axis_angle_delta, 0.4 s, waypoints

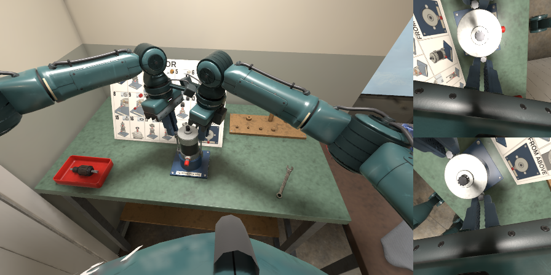R 503 59 1004, 6 13 -99, 92 -39 0, 10. L 513 154 1003, -7 -14 -99, -92 39 1, 9. Base. Head 6 46. Camera 110 8 1398, 69 7 -72, 11 -99 0

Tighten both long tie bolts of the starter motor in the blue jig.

right position: 0.5 0.0 0.0; rotation: 0.02 0.01 1.00 27.4; gripper: 1.9
left position: -0.6 0.1 0.0; rotation: 0.00 0.00 1.00 27.1; gripper: 2.4
head: 0.0 -0.2
